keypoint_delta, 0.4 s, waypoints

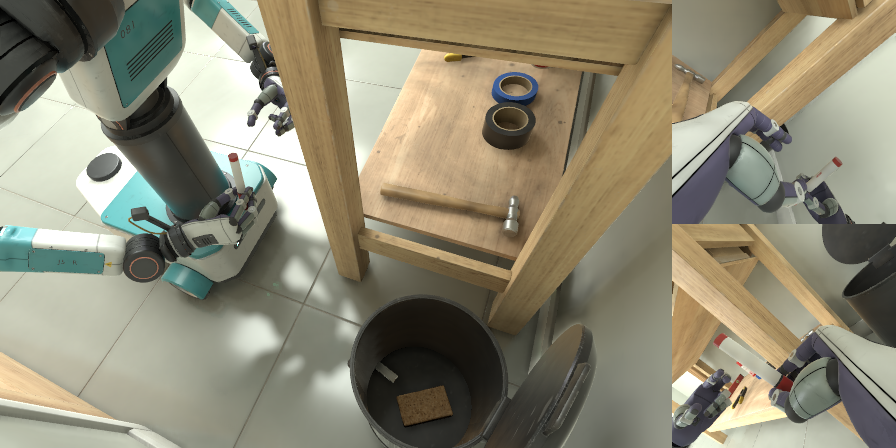R -262 595 468, 44 5 90, 90 -3 -44, 8, tips 15 35 122, 21 59 122, 4 58 123, -12 59 119, -28 63 108. L -213 543 596, -40 0 -91, -91 0 40, 47, tips 16 -15 122, 24 -78 124, 6 -77 123, -9 -30 74, -18 -31 65. Camera 1018, -11 84 53, 99 13 0

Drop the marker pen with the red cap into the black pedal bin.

R495471418541545472523540475t502515494i500493498m500497499r500499500l500494499 L517500538469500513530500487t500518500i500483498m500481500r500499503l500498503
